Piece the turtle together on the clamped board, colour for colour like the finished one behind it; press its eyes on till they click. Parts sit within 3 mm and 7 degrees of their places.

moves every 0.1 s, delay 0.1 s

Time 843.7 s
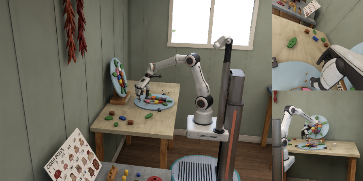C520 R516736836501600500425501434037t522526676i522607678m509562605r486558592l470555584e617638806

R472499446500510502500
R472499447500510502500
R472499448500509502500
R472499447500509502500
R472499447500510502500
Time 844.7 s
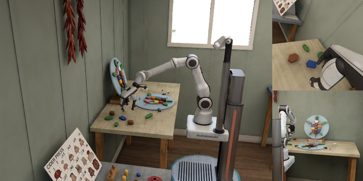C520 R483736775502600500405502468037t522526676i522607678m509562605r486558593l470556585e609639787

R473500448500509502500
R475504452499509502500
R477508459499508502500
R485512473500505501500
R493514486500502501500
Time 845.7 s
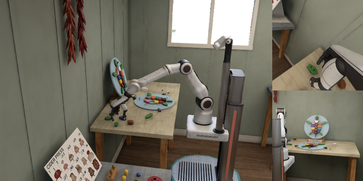C520 R468742747500600500401500484037t522526676i522607678m509562605r486558593l470556585e596646778

R496505499t500505500i500496500
R492510498
R493513499t500504500i500496500
R496512500t499500500i500499500
R499511500t500505499i500494499m500500498r500500499l500500498
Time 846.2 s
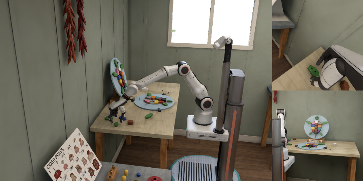C520 R465747746501600500401501484029t522532676i522602678m509562605r486558593l470556585e593648777

R500509500t500499500i500501500m500500501r500500501l500499500
R502505501t500505500i500495500m500500499r500500499l500500499
R502501501t500499501i500501501m500500501r500500501l500500501
Rt500503500i500496500r500499500l501500500
Rt500498500i499501500r500500501l501500501
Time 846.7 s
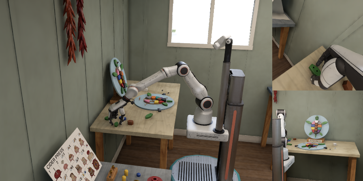C520 R465751746500600500401500484027t521533676i521600678m509561605r486557594l470555585e591649776

hold
hold
R501499501
R501499502
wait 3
Rt500505500i500495500
Rt500510500i500489500
Rt500511500i501488500
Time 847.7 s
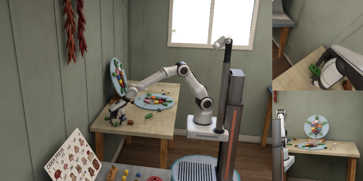C520 R465751746500600500401500484023t521535676i521598678m509561605r486557594l470555585e591649777

Rt500502500i500498500
Rt501506498i501494498m500500498r500500497l500500498
Rt501513497i502487496m500499495r500500496l501500496
Rt501516496i502484495r500500496
Rm500500495r500500496l501501496
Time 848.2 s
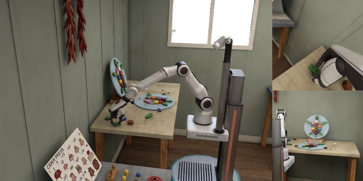C520 R465751746500600500401500484013t521542676i522591678m509561601r486557590l470555581e591649777

R501493501t501516496i502484496m500500495r500500496l501501496
R501483501r500501496
R501475502500501501500m500500496r500501496l500501497
R504472504i502484495m500500496r500501496l500501497
R510474511500502500500m500500496r500501496l500501497
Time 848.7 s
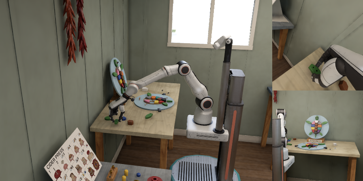C520 R466742747499600500401499485013t521542676i522590678m510561594r486558584l470557576e595647777

R520479523500504499500m500501496r499501497l500501497
R529486535500507499500
R536492543500508500500m500502498r499502498l500501498
R539497546500508500500
R541500548500509499500
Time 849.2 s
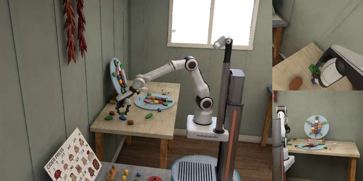C520 R481735766499600499400499498014t521541676i522590678m510563589r485560580l469559572e612638784

R540500547501510499500
R540500548501509499500
R540500548501509498500
R541500549501509498500
R541500549501509499500
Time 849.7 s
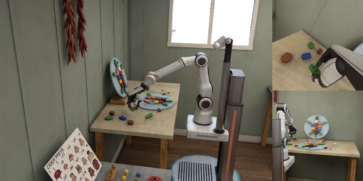C520 R500736789499600499401499514014t521541676i522590678m510563589r485560580l469559572e628633787

R541500548501509499500
R541500549501510498500
R540500548501510498500
R541500549501509498500
R540500548501509499500
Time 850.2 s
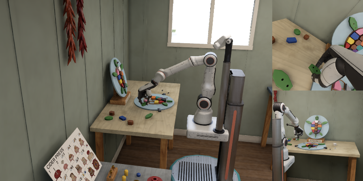C520 R522736816499600499405499531014t521541676i522590678m510563589r485560580l469559572e646632786

R541500549501510499500
R540501548501509498500
R540501549501509498500
R540500549501510499500
R541500549501510499500
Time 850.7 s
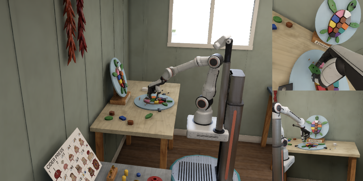C520 R544736842499600498412499547014t521541676i522590678m510563589r485560580l469559572e655633779

R541501549502509498500t502517496r500501499
R540501548502509498500
R541501549501510498500
R538502547501509498500
R534505542501508499500
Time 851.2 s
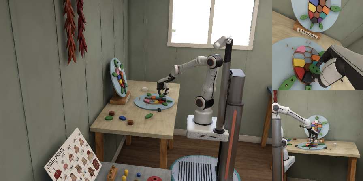C520 R565736868499600499422500562014t521542676i521590678m510563589r486561579l469559572e652633775

R527510533501506499500
R517514521501504498500
R509513511
R504507504502501499500
hold
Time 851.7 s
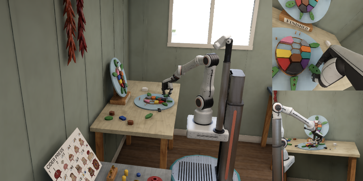C520 R575742881500600499427501568014t521542676i521590678m510563589r486561579l469559572e646632781

R500499500
hold
hold
hold
R499500499
hold
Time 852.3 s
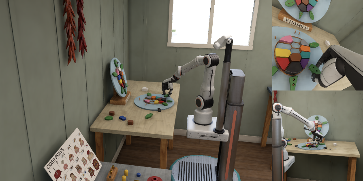C520 R575742881500600500427500568014t521542676i521590678m510563589r486561579l469559572e646632780

hold
hold
R500503499
R499506498
R499507498
R500507499
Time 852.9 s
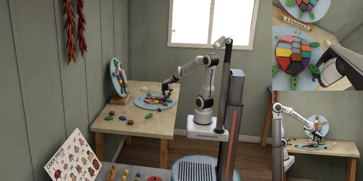C520 R575744880500600500427500568014t521542676i521590678m510563589r486561579l469559572e646632781

R500508500
R500508500
R500505500
hold
hold
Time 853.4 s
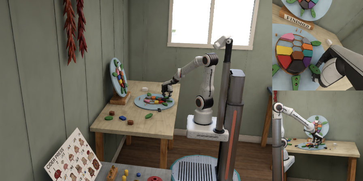C520 R575747880500600500427500568014t521542676i521590678m510563589r486561579l469559572e645632783

R500500500t501513497i502489497
R500501500t500504499i500496499
R500500500t500499500i500501500
Rt500499500i500501500
R500499500t500498500i500501500
Rt500498500i500502500
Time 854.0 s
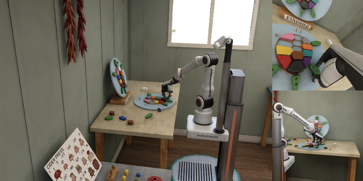C520 R575747880500600500427500568018t521539677i521593678m510563589r486561579l469559572e645632783

R500498500t500494500i500506500m500499502r500499502l500499502
R500496500t500490500i500511500m500497505r500496505
R500490500t500486500i500514500m499498510r500498508l500499506
R499483501m499499510r500499506l502496506
R493478509499503500500m499501509r500500503l501498507
R486479518499505500500i500502500r500500503l500500504
